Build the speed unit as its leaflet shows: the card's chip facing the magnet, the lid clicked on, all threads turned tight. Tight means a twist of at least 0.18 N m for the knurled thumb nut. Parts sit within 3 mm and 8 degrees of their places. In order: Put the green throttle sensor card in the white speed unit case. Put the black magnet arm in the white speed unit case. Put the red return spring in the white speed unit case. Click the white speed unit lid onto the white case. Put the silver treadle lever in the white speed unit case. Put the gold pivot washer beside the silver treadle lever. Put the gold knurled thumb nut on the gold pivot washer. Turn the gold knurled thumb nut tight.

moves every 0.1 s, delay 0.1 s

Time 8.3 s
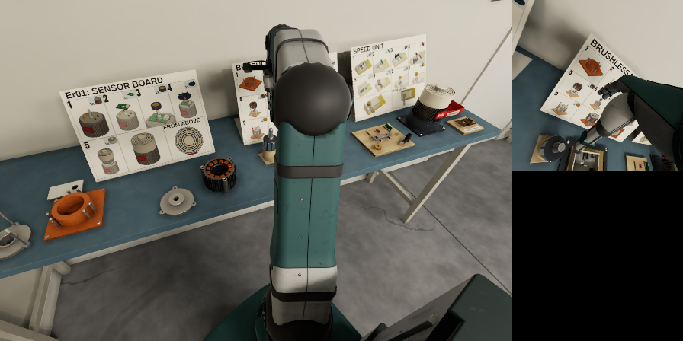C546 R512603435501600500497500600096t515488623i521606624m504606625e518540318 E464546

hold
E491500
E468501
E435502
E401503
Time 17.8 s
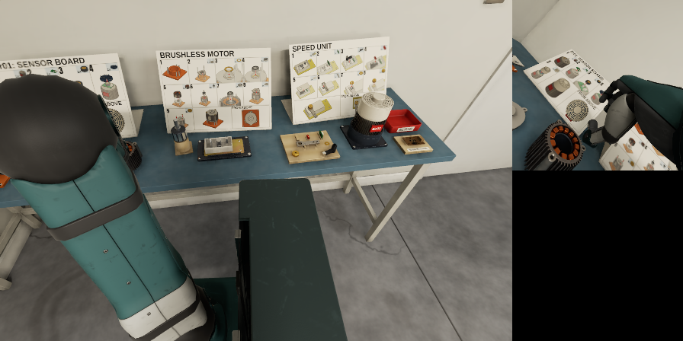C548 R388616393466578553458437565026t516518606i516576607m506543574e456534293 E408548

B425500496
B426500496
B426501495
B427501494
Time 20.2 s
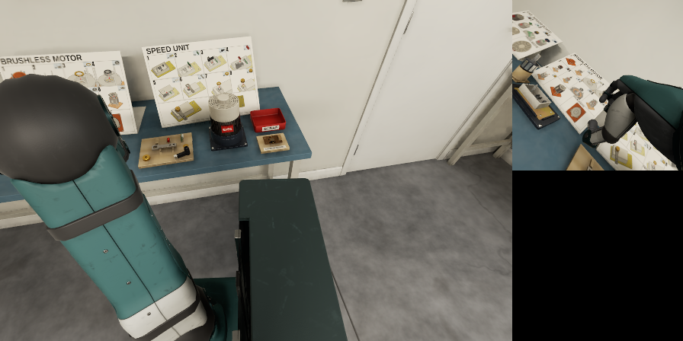C548 R388616393466578553458437565026t516518606i516576607m506543574e457534293 E408548

R523509520491506494500
R532513528488508493500
R537514532486509493500
R540515534485510492500
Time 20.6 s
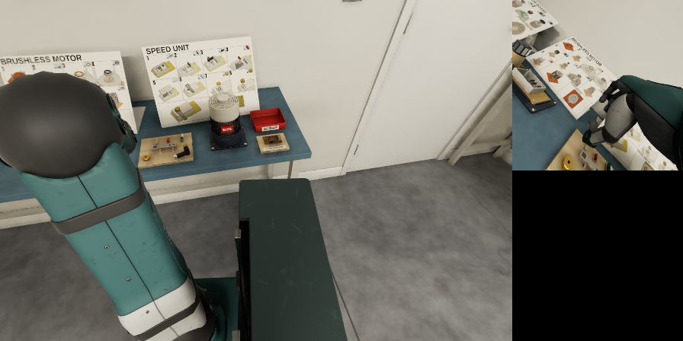C548 R397620400476586545459449576026t516518606i516576607m506543574e457534296 E408548

R541515535484510492500
R542515535484510493500
R542516535484509494500
R542516535484509494500
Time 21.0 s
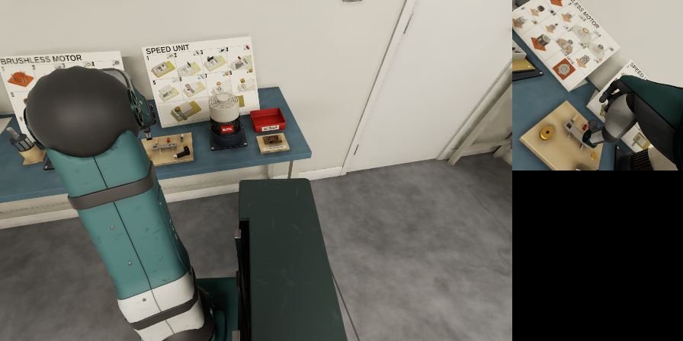C548 R414627414490596526467473590026t516518606i516576607m506543574e458537305 E408548

R540515533485508495500
R535512529487507496500
R525508519491505498500
R515505510496503499500
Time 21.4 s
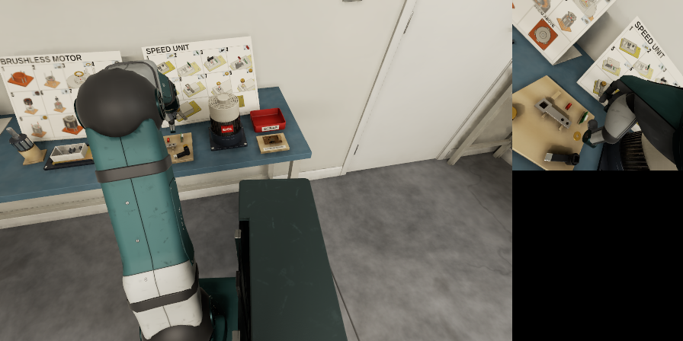C548 R430633427499600504477496597026t516518606i516576607m506543574e459545319 E408548

R507502504499501499500
hold
hold
hold
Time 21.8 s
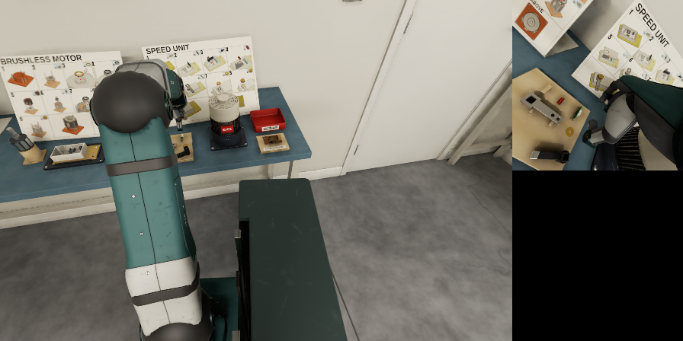C548 R434635429500600500479500598026t516518606i516576607m506543574e460547322 E408548

R496511504500500500500
R491523508
R491530509
R494530506500500500500
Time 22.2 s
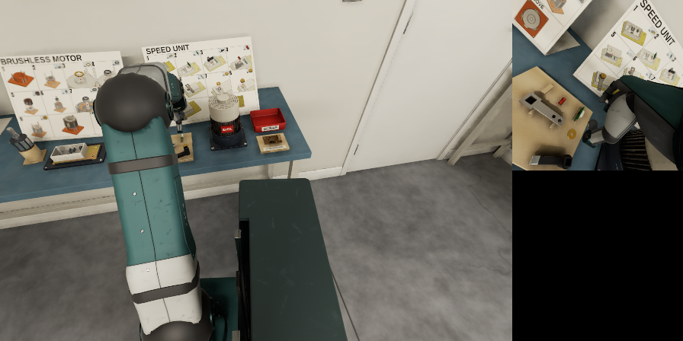C548 R432640431500600499479501598026t516518606i516576607m506543574e459550325 E408548

R497525502
R499518500501500500500
R500511500
R500506500
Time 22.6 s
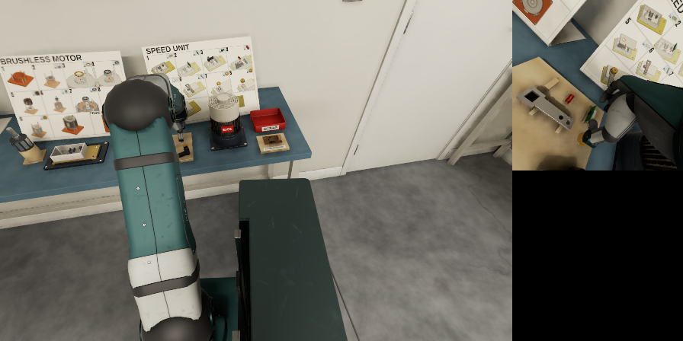C548 R431650432500600499479501598026t516518606i516576607m506543574e457554330 E408548

hold
hold
Rt501505500i501495500
hold
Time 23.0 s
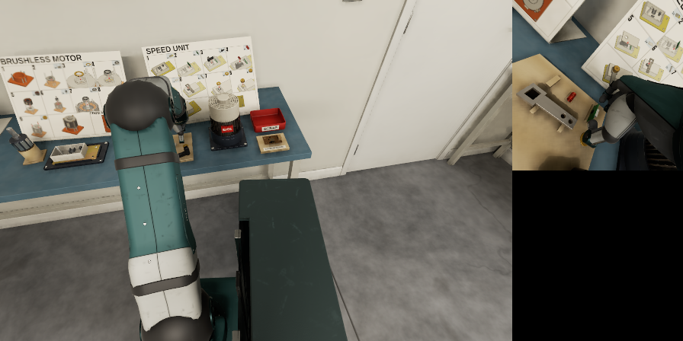C548 R431652433500600500479500598026t516518606i516576607m506543574e457555331 E408548

hold
Ri500496500
Rt500501500
hold
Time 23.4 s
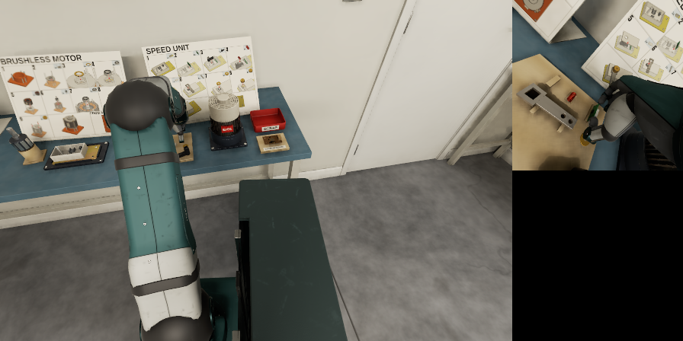C548 R431652433500600500479500598019t517523606i517570607m506543574e457555331 E408548

Rt500499500i500499500
Rt500502499i501497499m500500499
Rt500503499i501496499m500500498
Rt500504499m500500497
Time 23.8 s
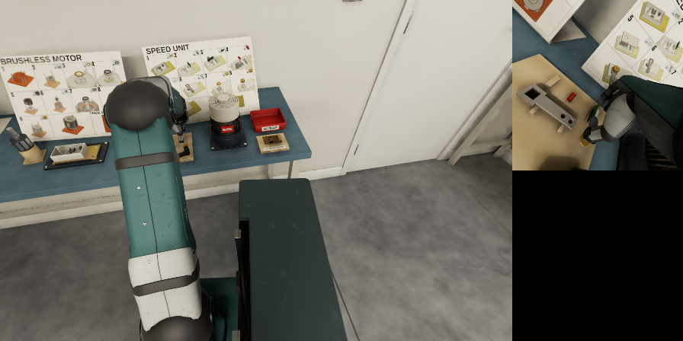C548 R431652433500600500479500598018t517523607i517569607m506543574e457555331 E408548

Rt500504499i500495499
Rt500505498m500500498
Rt500506498i501493498m500500498
Rm500500497
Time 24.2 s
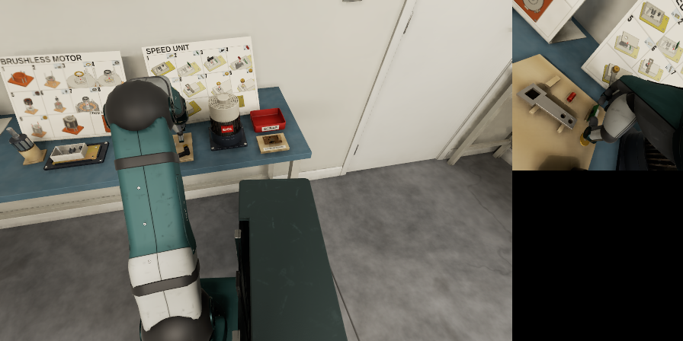C548 R431652433500600500479500598018t517523607i517569608m506543571e457555331 E408548

R500498500t500507498i501492497
R500495500t500508497m500500497
R500486500i501491496
R501478499t501509497m500501497
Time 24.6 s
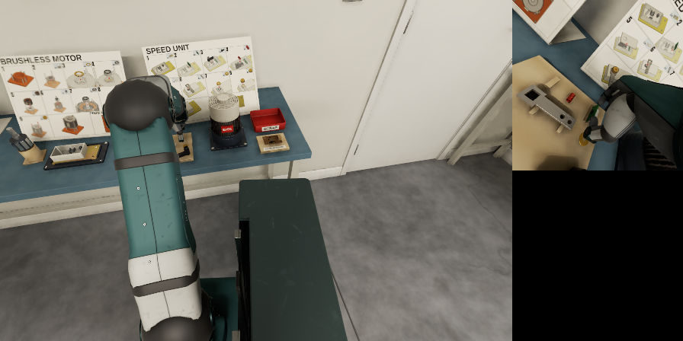C548 R431650432500600500479500598018t517523607i517569608m506544567e457554330 E408548

R506473494i502490496
R513473488500501499500m500501498
R523479479500501499500m500501498
R531486471501502498500
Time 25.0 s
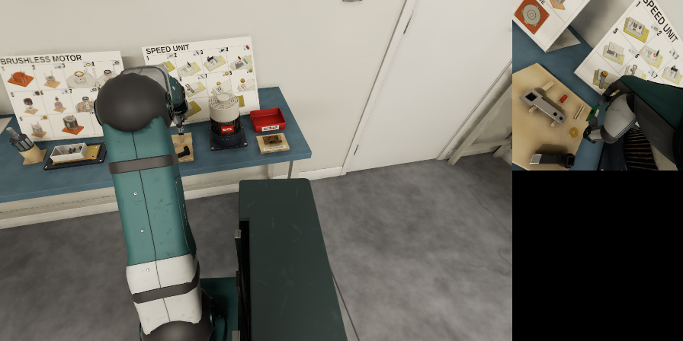C548 R434639429500600500479500598018t517523607i517569608m506545565e459549325 E408548

R532490470501502498500i501491497
R528492474500502498500t500508497m500500499
R518496484
R509499493i501492496
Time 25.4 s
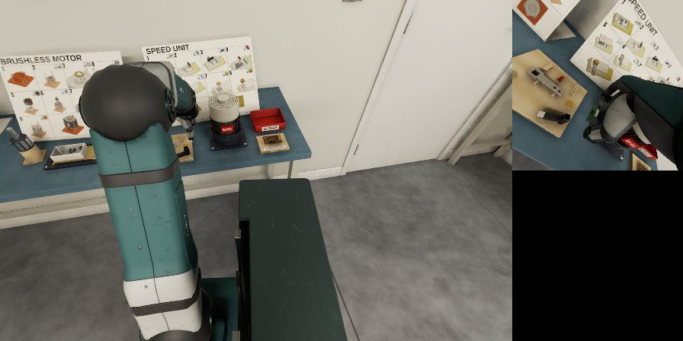C548 R447635417503600502482499598019t517523607i517569608m506545563e464540313 E408548

R504500498t500507497
Ri501493497
R501500500500500500500
Ri501492497
hold
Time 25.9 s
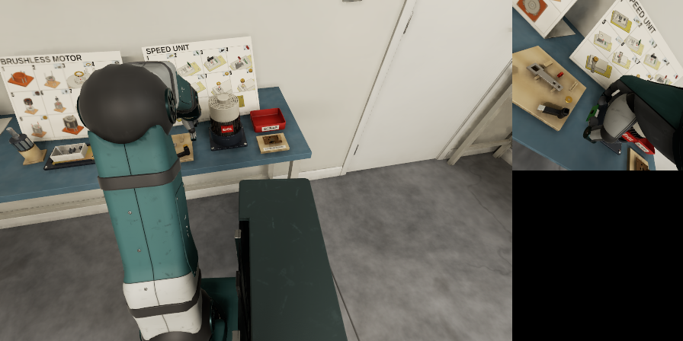C548 R448635416503600501483499598019t517523607i517569608m506545563e465540311 E408548

B505500500
B513500501
B523500501
B532500502
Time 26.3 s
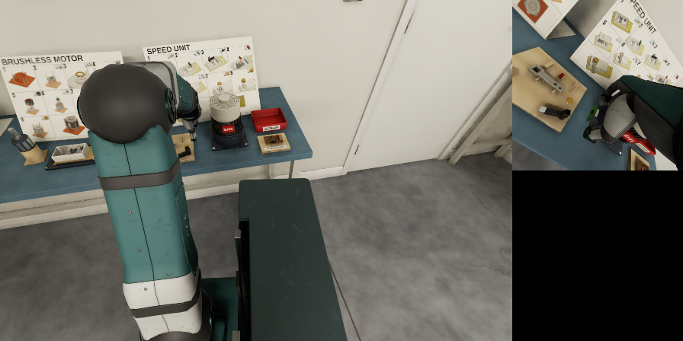C548 R448635416503600501483499598019t517523607i517569608m506545563e464540311 E408548

B541500502
B549500503
B556500503
B561500503
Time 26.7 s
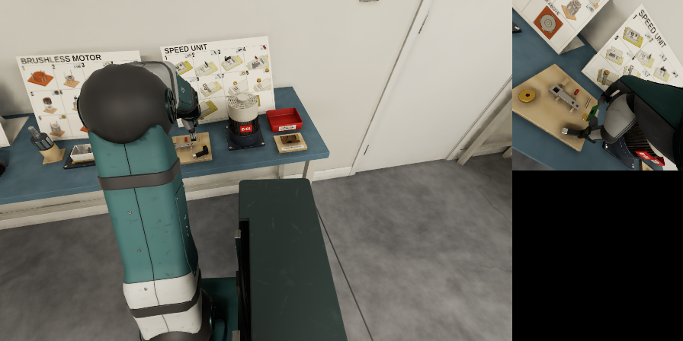C548 R448635416503600501483499598019t517523607i517569608m506545563e465540311 E408548

B565500503
B568500504
B570500504
B570500504
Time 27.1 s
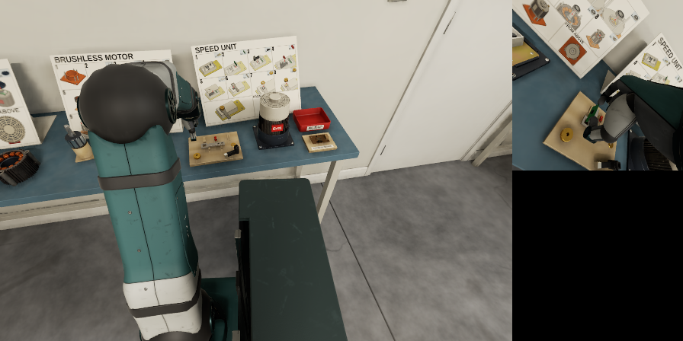C548 R448635416503600501483499598019t517523607i517569608m506545563e465540311 E408548

B568500504
B566500504
B561500503
B555500503
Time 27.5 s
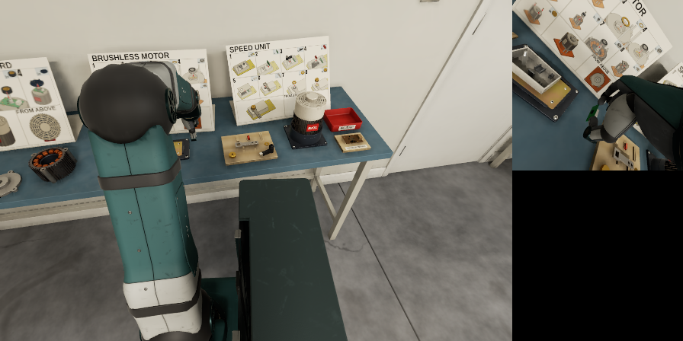C548 R448635416503600501483499598019t517523607i517569608m506545563e465540311 E408548

R501499500 B549500502
B542500502
B533500502
B524500502
